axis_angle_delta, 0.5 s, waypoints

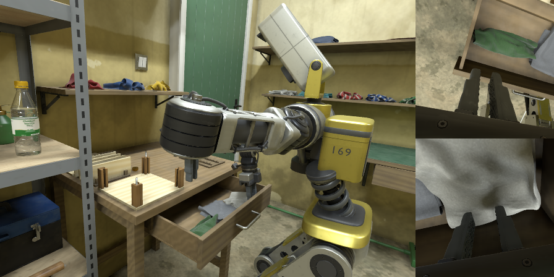R 244 -83 723, -20 -1 -98, 0 -100 0, 28. L 287 280 917, 1 -6 -100, 10 -99 6, 14. Base. Camera -130 791 1182, 57 -79 -22, -80 -59 6

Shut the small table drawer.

right position: 0.1 1.3 4.9; rotation: 0.30 -0.13 0.95 7.3
left position: 0.0 0.0 0.0
base: 0.0 0.0 0.0
